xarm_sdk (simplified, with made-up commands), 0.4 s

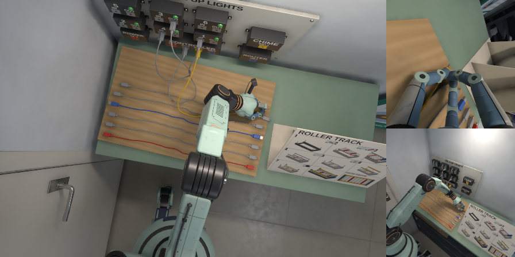R 565 -240 908, 9 -77 -63, -83 -41 38, 0, tips 0 -10 145, 0 0 141, -5 10 145. Base. Camera 347 27 2015, 8 -1 -100, 17 -98 2
arm.set_servo_cartesian([564.8, -240.1, 907.9, 148.9, -42.9, -41.5])
arm.set_gripper_position(0)
arm.move_thumb(0.0, -9.8, 145.5)
arm.move_index(0.4, 0.2, 140.8)
arm.move_middle(-4.9, 9.7, 145.2)
base.move(0.0, 0.0, 0.0)

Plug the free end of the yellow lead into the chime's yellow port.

arm.set_servo_cartesian([565.5, -242.1, 901.9, 148.8, -42.9, -41.5])
arm.set_gripper_position(42)
arm.move_thumb(0.0, -11.1, 146.9)
arm.move_index(10.4, 5.4, 146.5)
arm.move_middle(-9.6, 6.0, 146.6)
base.move(0.2, 0.0, 0.0)
